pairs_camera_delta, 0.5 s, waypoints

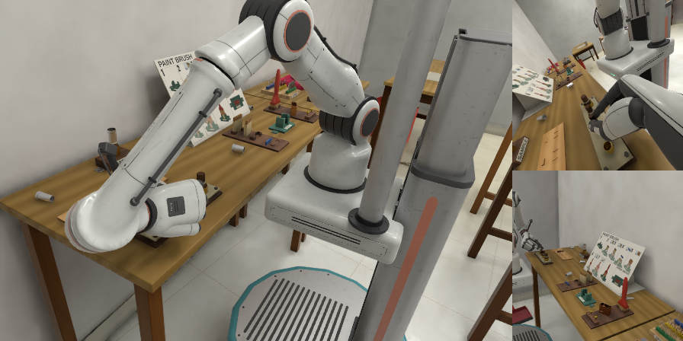R -193 56 798, -35 6 93, 93 -9 36, 0, tips 22 52 176, 23 80 178, 9 63 95, -14 59 84, -30 57 76. Base. Camera 535, 8 -87 -49

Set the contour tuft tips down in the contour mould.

position x=-1 y=+12 z=+7 rotation rx=-0.3 ry=+0.2 rz=-0.3 thumb thumb_x=+0 thumb_y=+4 thumb_z=-1 index index_x=+0 index_y=-4 index_z=-1 middle middle_x=+0 middle_y=+0 middle_z=-1 ring ring_x=+0 ring_y=+0 ring_z=-1 little little_x=+0 little_y=+1 little_z=+0 | base forward=+0 left=+0 turn_left=+0.0
